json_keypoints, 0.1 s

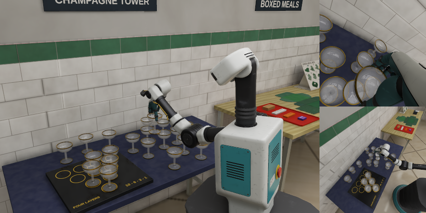R 674 -369 251, 0 0 -100, 83 -55 0, 79, tips 14 0 126, 22 94 126, 4 95 125, -13 92 122, -28 93 107. Base. Camera -225 794 825, 56 -76 -33, -80 -59 0
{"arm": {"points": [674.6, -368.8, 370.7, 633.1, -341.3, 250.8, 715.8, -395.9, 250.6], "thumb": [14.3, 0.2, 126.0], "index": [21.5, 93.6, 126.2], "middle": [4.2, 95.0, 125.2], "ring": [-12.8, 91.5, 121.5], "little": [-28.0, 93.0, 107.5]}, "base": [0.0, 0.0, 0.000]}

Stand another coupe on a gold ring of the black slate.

{"arm": {"points": [675.4, -367.1, 371.2, 640.1, -344.1, 251.2, 710.3, -390.4, 251.2], "thumb": [14.7, 33.5, 125.7], "index": [19.5, 75.6, 127.2], "middle": [3.9, 83.3, 124.5], "ring": [-10.8, 86.5, 121.5]}, "base": [34.0, 44.5, 0.104]}
